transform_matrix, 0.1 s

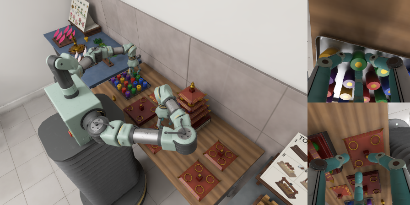R 378 -249 190, 0 0 -100, -71 71 0, 45, tips 0 -31 147, 27 15 147, -27 15 147. L 605 406 37, 0 0 -100, 70 -72 0, 30, tips 0 23 146, 20 -11 146, -20 -12 146. Base. Camera -65 -787 1118, 39 56 -73, 78 -63 -6
right matrix: -0.709 -0.705 0.002 0.378 -0.705 0.709 0.002 -0.249 -0.003 0.000 -1.000 0.190; gripper: 0.045; thumb: 0.000 -0.031 0.147; index: 0.027 0.015 0.147; middle: -0.027 0.015 0.147
left matrix: 0.715 0.699 -0.001 0.605 0.699 -0.715 0.003 0.406 0.002 -0.003 -1.000 0.037; gripper: 0.030; thumb: 0.000 0.023 0.146; index: 0.020 -0.011 0.146; middle: -0.020 -0.012 0.146
base: 0.000 0.000 0.000

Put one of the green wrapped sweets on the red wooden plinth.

right gripper: 0.046
left matrix: 0.715 0.699 0.001 0.599 0.699 -0.715 0.003 0.395 0.003 -0.002 -1.000 0.071; gripper: 0.015; thumb: 0.000 0.006 0.138; index: -0.003 0.001 0.133; middle: 0.003 0.001 0.133
